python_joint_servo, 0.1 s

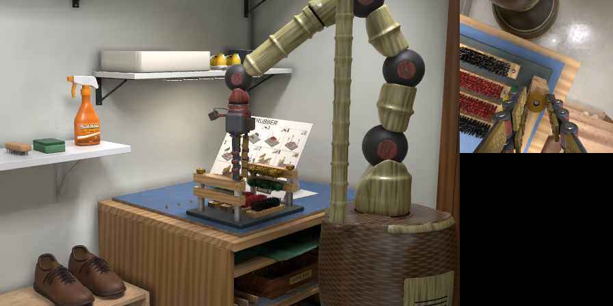R joints -59 -11 31 109 0 51 -167, 250 364 179, 0 0 -100, -72 69 -1, 27. Torso joints 196. Base. Camera -1406 1107 541, 91 -39 -17, -40 -92 1
arm.servo_j([-1.033, -0.188, 0.535, 1.897, -0.008, 0.898, -2.913])
arm.gripper.move(0.027)
torso.move(0.196)
base.move(0.000, 0.000, 0.000)

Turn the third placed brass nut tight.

arm.servo_j([-1.034, -0.186, 0.535, 1.895, -0.006, 0.897, -2.850])
arm.gripper.move(0.020)
